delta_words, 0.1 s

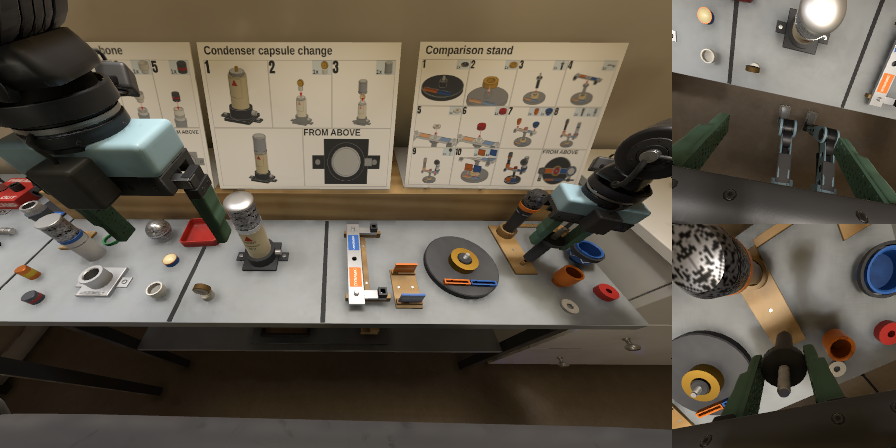R 438 367 276, -1 100 1, 96 1 -28, 41. L -195 203 169, 0 100 0, 100 0 -2, 110. Base. Head 1 49. Camera 465, 0 75 66, 100 0 0

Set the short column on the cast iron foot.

R left 9 up 30 near 1 ccw 2 close 10 L right 0 E501500
